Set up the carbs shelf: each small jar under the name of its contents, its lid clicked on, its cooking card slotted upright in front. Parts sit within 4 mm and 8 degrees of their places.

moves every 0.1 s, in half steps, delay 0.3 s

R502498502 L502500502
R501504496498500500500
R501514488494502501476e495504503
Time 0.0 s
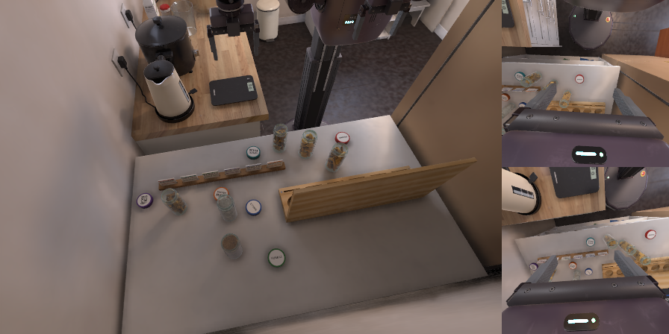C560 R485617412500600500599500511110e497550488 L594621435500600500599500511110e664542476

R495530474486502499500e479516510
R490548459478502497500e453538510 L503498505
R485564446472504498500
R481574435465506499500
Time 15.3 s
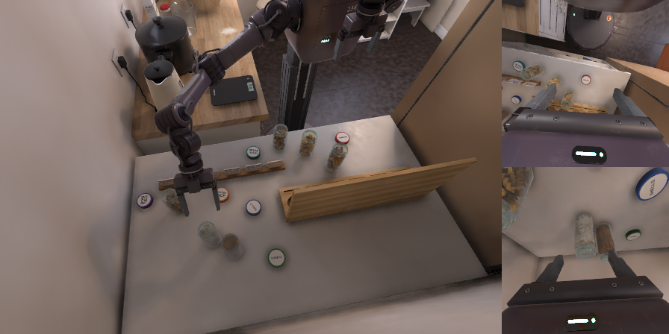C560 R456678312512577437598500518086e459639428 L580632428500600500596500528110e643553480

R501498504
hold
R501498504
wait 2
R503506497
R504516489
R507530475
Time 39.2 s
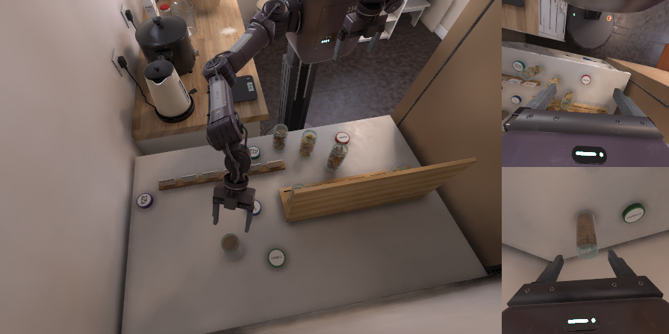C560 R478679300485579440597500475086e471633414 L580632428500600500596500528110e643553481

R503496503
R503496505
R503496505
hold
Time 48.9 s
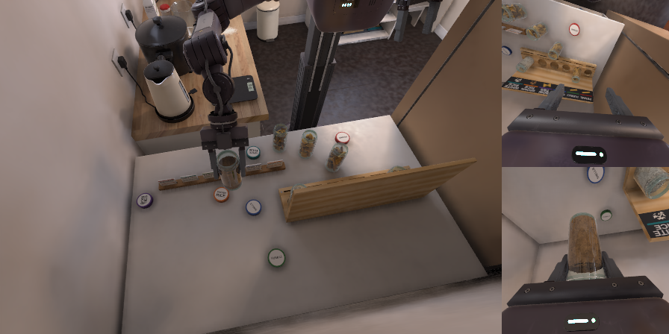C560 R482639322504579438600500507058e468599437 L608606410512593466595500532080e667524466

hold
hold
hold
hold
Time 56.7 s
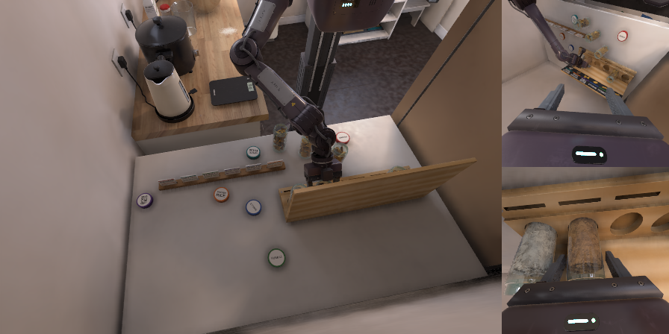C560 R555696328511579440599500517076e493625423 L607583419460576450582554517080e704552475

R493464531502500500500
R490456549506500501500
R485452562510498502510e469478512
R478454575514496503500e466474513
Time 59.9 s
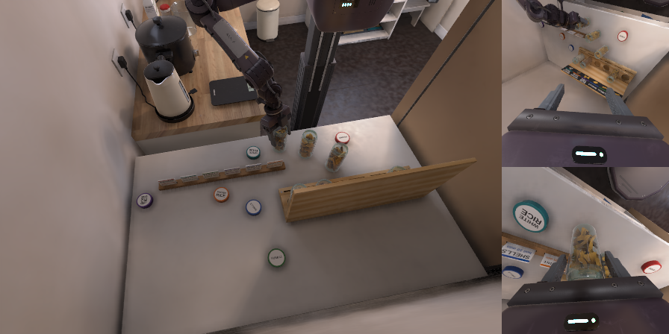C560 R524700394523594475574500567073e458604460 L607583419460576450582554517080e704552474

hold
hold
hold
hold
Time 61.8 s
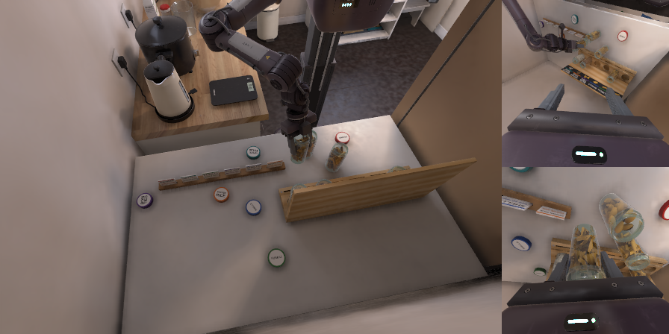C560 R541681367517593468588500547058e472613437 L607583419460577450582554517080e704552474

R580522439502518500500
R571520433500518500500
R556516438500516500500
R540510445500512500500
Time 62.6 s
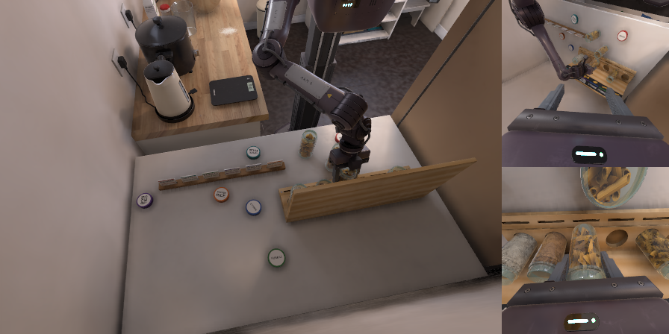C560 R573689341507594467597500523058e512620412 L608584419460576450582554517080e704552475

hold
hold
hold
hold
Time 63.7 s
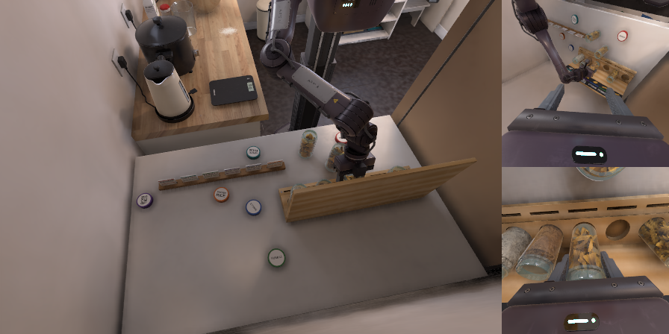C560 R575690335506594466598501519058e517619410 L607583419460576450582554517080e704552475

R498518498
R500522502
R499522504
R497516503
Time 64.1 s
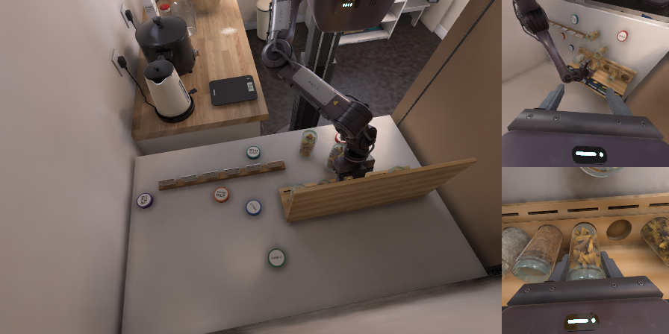C560 R575691335506594466598501519058e517619410 L607583419460576450582554517080e704552475

R500508502
R500500502
hold
R499498504500500498500
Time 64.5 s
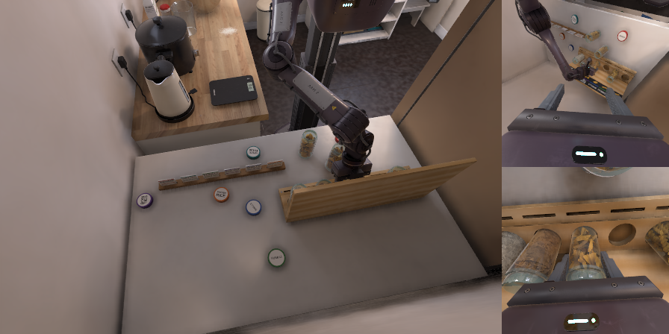C560 R575697334506594466598501519058e518621411 L607583419460576450582554517080e704552475

hold
hold
R500500502500500500518
hold
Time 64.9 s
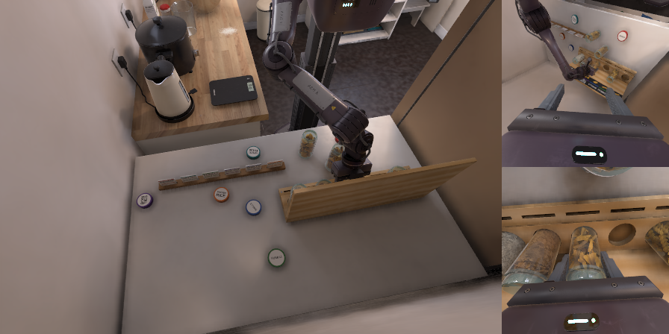C560 R575697334507594466598500519058e518621411 L607583419460576450582554517080e704552475

hold
hold
hold
R497498503
hold
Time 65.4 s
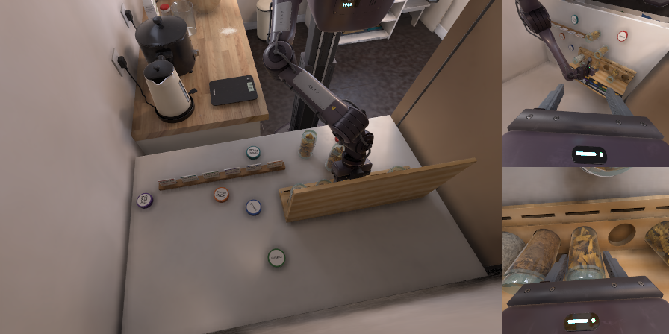C560 R575697334506594466598500519067e518621411 L607583419460576450582554517080e704552475

hold
hold
hold
R499490506
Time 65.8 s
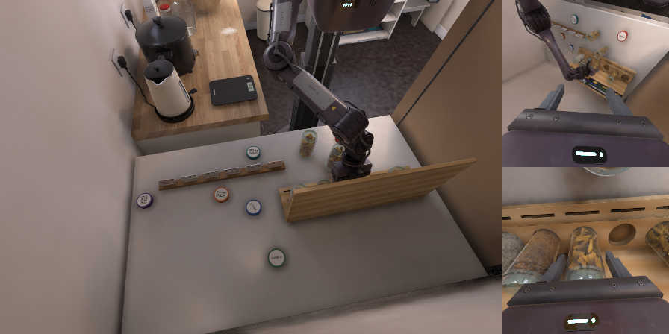C560 R575697334507594466598500519076e518621411 L607583419460576450582554517080e704552475

R498478510
R495462515e484484497
R493452525498498500510
R489448541496494499500
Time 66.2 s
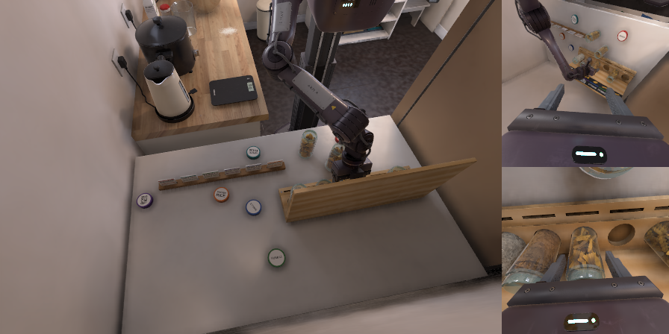C560 R575696335507594466598500519076e518621411 L608583419460576450582554517080e704552475

R484448556494492499500
R472454572492488498500
R464464584491484496500
R454474590491484496500
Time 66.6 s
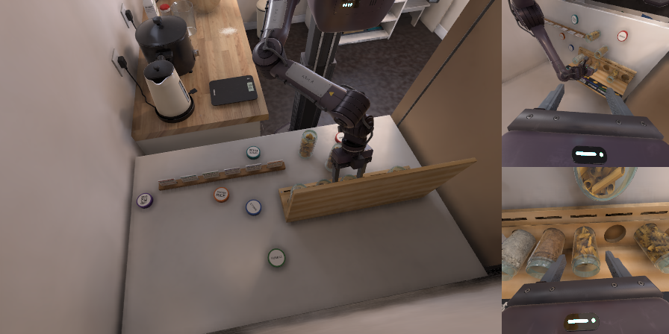C560 R574685342508593464597500522076e511619412 L608583419460576450582555517080e704552475

R450482592493484496500
R445488593494482499500e408484566
R442494592494482499500
R442500592497484497500
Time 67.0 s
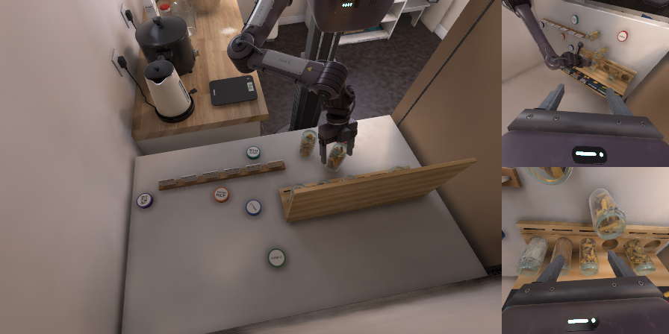C560 R565678360515590459594500533086e492620421 L607583419460576450582554517080e704552475

R446504591497484497500
R452504582498486498500
R460506571498488500500
R475506552498490500500
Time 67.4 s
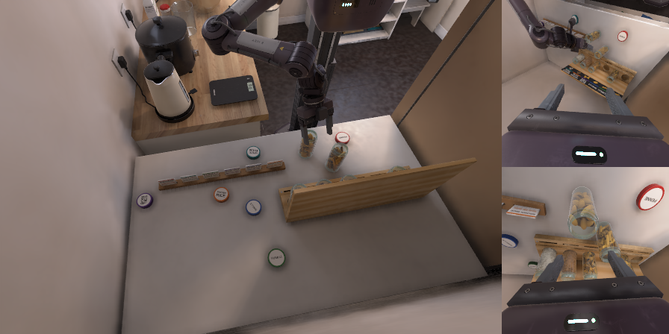C560 R552677380521588457589500545086e471615438 L607583419460576450582554517080e704552475

R485506534
R492502517500498500500
R499500506
hold
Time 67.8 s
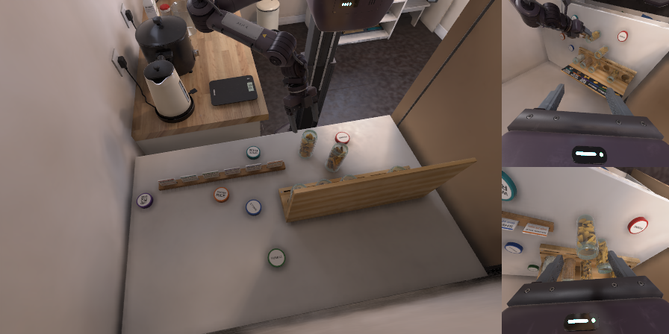C560 R544678393526587458585500552086e460606455 L607583419460576450582554517080e704552474

hold
hold
hold
R504504499
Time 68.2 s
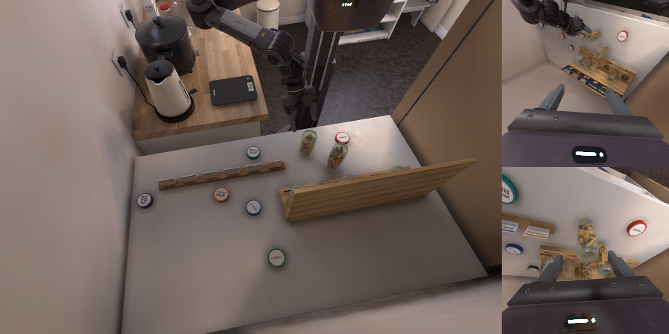C560 R544679394526587458585500553086e459604457 L607583419460576450582554517080e704552474

R507512495
R512526490
R518538483
R519548477
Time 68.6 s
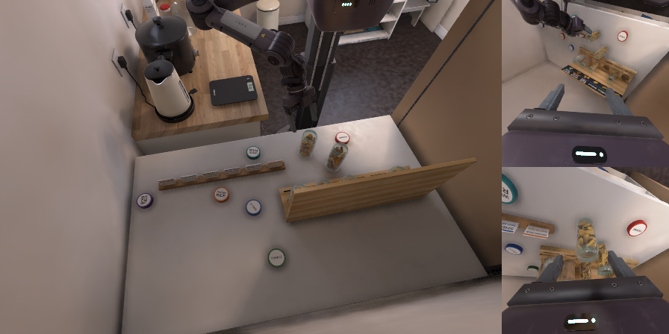C560 R544680394526587458585500553086e459605457 L607583419460576450582554517080e704552474

R520556474
R518556473
R515550479500500500487
R511534486
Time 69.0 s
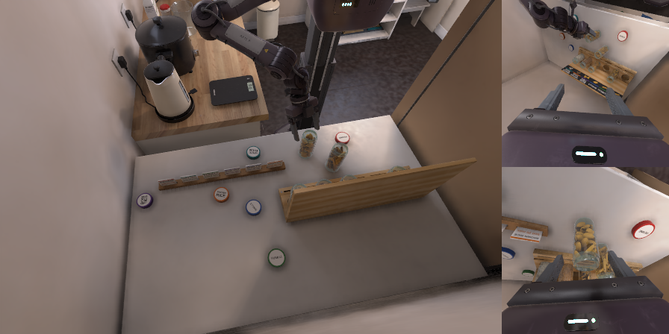C560 R548689389526587458585500553086e462611453 L607583419460576450582554517080e704552474

R506518493
Re502498492
hold
hold
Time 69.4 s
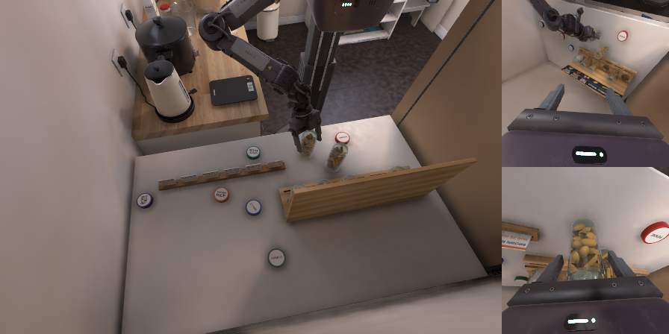C560 R551699385526587458585500553086e467619449 L607583419460576450582554517080e704552474

R502500502500500500476
hold
hold
hold
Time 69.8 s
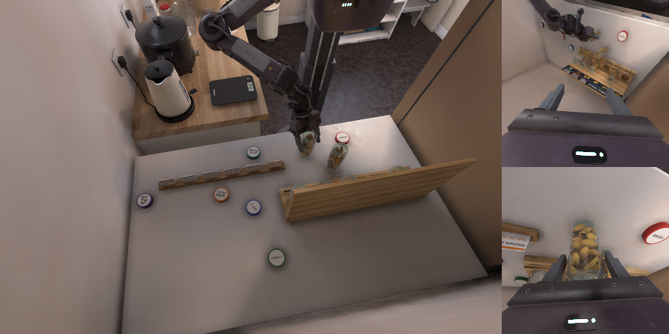C560 R551699384526587458585500553066e467618448 L607583419460576450582554517080e704552474

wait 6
R502492500
R500480498
R500458490498502498500
R498440481497502497500
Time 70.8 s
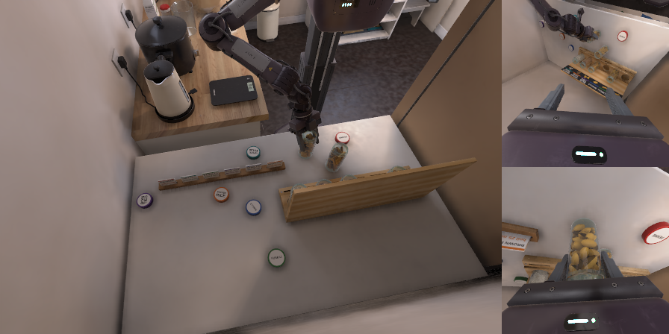C560 R551700385526587458585500553058e467619448 L607583419460576450582554517080e704552474

R500420469495502497500
R506408460495504497500
R516406452496504499500
R529408449494504499500
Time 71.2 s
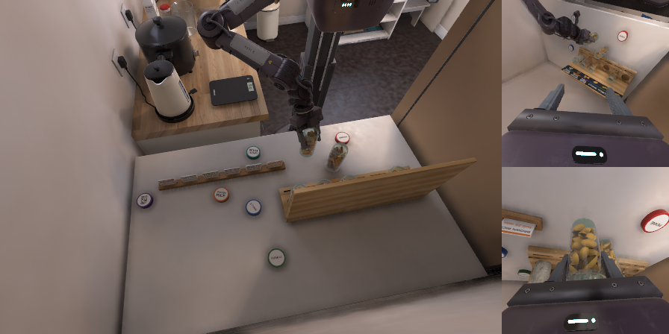C560 R551690381527586457585499552058e466616447 L607583419460576450582554517080e704552474

R542418446495504497500
R558430449497502497500e550500431
R574450452496502499500e567502424
R584470452e577508426
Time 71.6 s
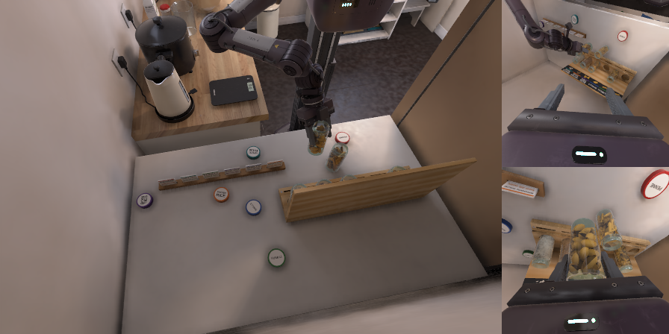C560 R555669370527584452587500549058e470614440 L607583419460576450582554517080e704552474

R589494456498504500500e586512434
R589514458500508500500e590514443
R583534458502510500500e590516454
R574550459504514501500e588516463
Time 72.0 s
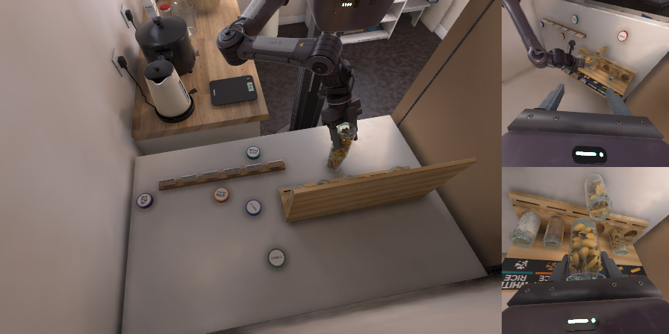C560 R572661358527583451588500548058e484615424 L607583419460576450582554517080e704552474

R558566457504518501500
R546576459504520501500
R528576463506522501500
R515568466505522503500
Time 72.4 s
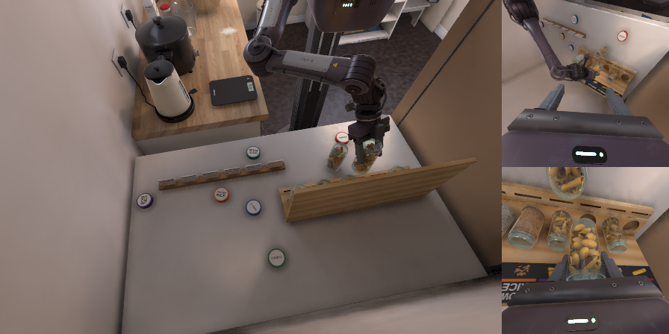C560 R590670348522584451592499539058e504618414 L608583419460576450582554517080e704552475

R505550477504516501500
R499532485502510500500
R495516495500506500500
hold
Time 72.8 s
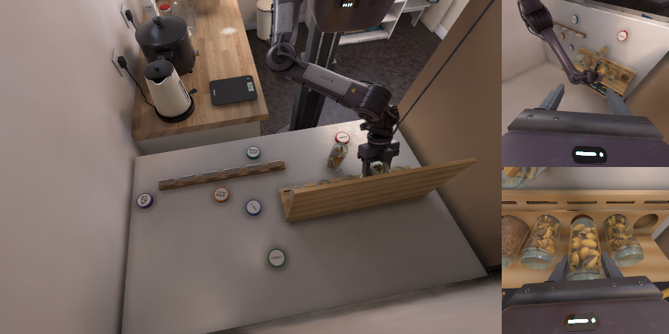C560 R597686340512587452597500524058e520622411 L608583419460576450582554517080e704552475

hold
hold
hold
hold
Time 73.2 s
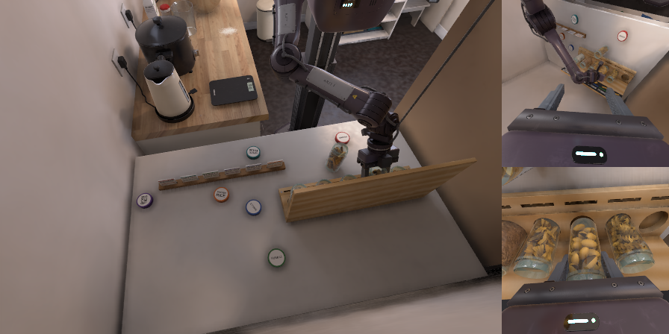C560 R597689338510587452598500521058e524623411 L608583419460576450582554517080e704552475

hold
R495496503
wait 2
R498496502
hold
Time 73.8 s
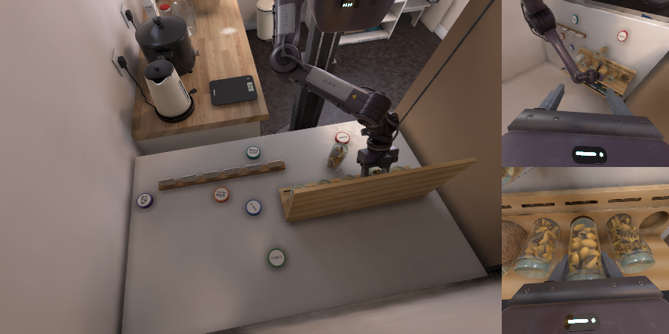C560 R597689338510587452598500521058e523623411 L608583419460576450582555517080e704552475

hold
R498500500
R498508498
R498514498
R498520498
R500524500
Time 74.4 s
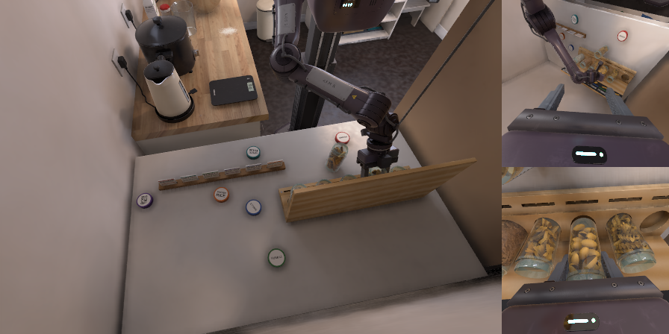C560 R597690338510587452598500521058e524623411 L608583419460576450582554517080e704552475

R499522504
R497512503502500500500
hold
R497498503
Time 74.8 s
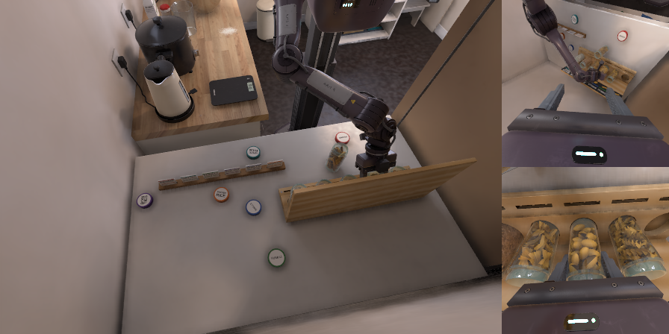C560 R597695336510587452598500521058e525625412 L608583419460576450582554517080e704552475

hold
hold
hold
hold
hold
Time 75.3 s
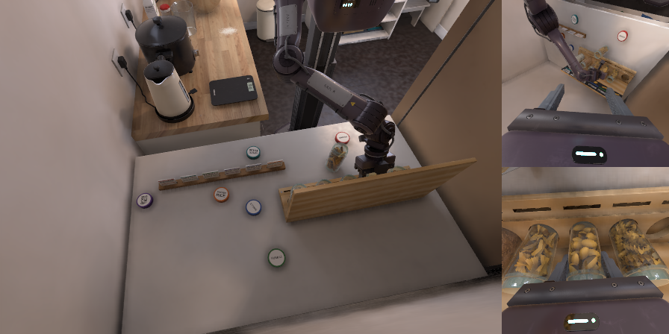C560 R597696337510587452598500521058e525625412 L608583419460576450582554517080e704552475

hold
R497500503500500500518
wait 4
R498498502
hold
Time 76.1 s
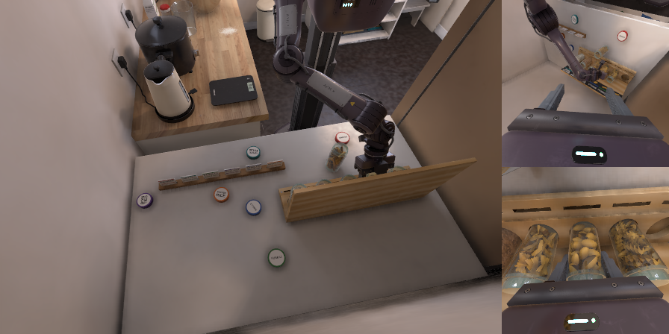C560 R597697337510587452598500521060e525625412 L608583419460576450582554517080e704552475

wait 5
R500496502
hold
hold
hold
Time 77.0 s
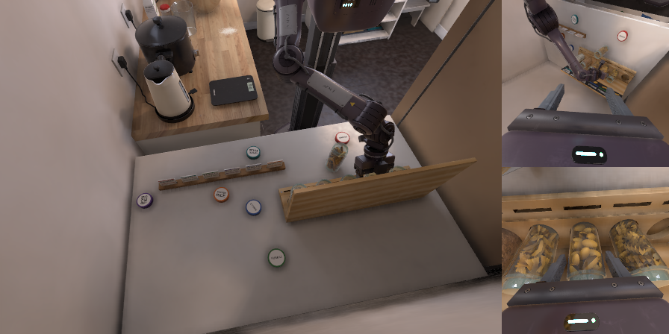C560 R597697337510587453598500521076e525625412 L608583419460576450582554517080e704552475

R496492507
R495482513
R494468519e484490497
R492456529500498500510e478486495
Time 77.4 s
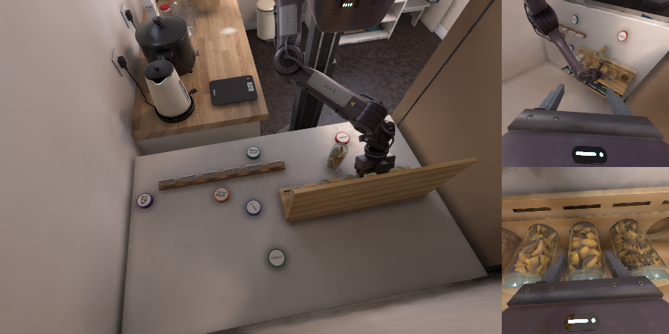C560 R597696337510587453598500521076e526625412 L608583419460576450582554517080e704552475

R485446542498496500500
R478444555498494500500
R464452564496490499500
R452462572494486499500
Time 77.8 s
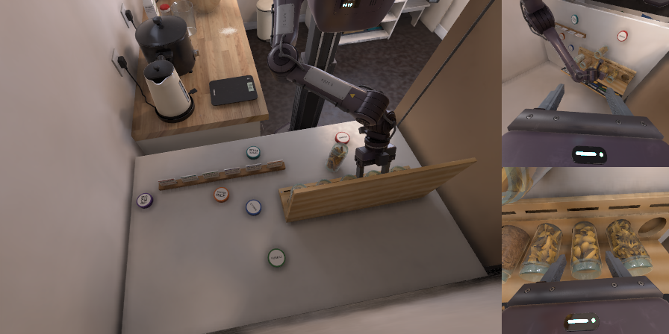C560 R595689342511587452598500522076e522624412 L608583419460576450582555517080e704552475

R439476575491484496500
R432488578487484495500
R433498582487486495500e390492566
R441502584487490495500e399482570
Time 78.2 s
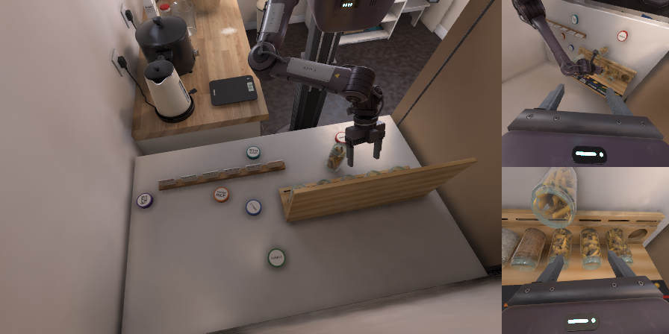C560 R587679356516585449595500530086e507624415 L608583419459576450582555517080e704552475

R455502578487494495500e418482566
R467500569491498496500e439484556
R481500549495500497500e461488539
R491500531496500499500
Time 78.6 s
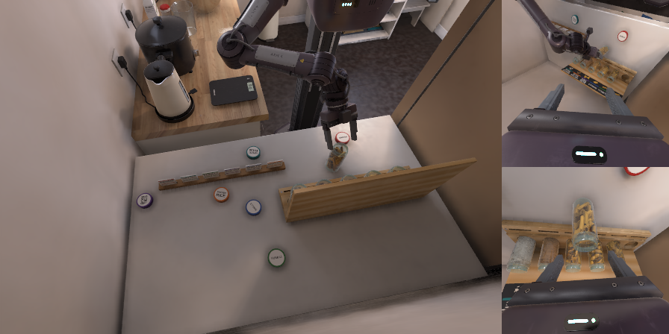C560 R573678374524578443592500539086e483623430 L607583419460576450582554517080e704552475

R497500516498500500500
hold
R500498502
hold
